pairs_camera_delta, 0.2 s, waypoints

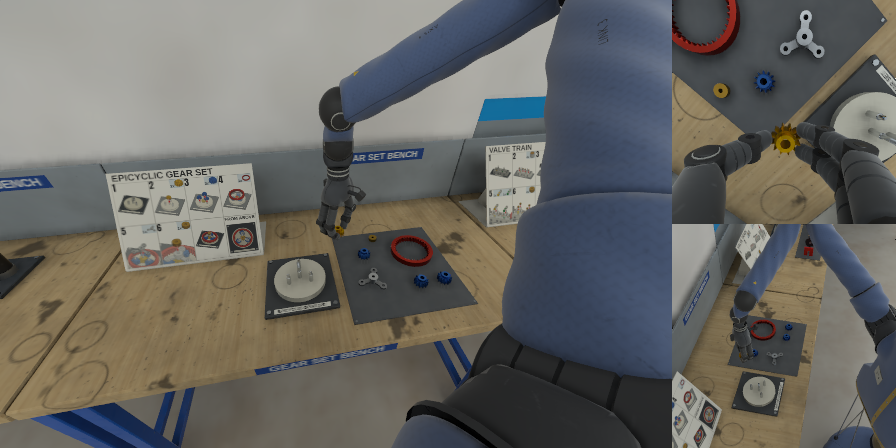R 7 12 784, 1 80 61, -64 47 -61, 30, tips 0 -27 176, 15 25 178, -15 26 178. Head -33 37. Camera 589, 0 -80 -60

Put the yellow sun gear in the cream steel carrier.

position x=-31 y=+10 z=-37 rotation rx=-0.3 ry=+2.5 rz=+2.1 grip=-15 thumb thumb_x=+0 thumb_y=+10 thumb_z=-3 index index_x=+0 index_y=-8 index_z=-3 middle middle_x=+0 middle_y=-7 middle_z=-2
